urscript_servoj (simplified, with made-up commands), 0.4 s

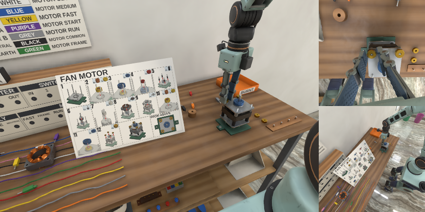R joints 30 24 10 114 -6 43 149, 439 -160 132, 0 0 -100, 25 -97 0, 26. Torso joints 405. Base. Camera 16 244 489, 77 -24 -59, -33 -94 -6
servoj([0.5274, 0.4199, 0.1820, 1.9819, -0.1057, 0.7456, 2.6024])
rq_move(208)
set_torso([0.405])
set_base([0.000, 0.000, 0.0000])

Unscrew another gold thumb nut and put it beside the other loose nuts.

servoj([0.5119, 0.4230, 0.1633, 1.9830, -0.0963, 0.7392, 2.6674])
rq_move(239)
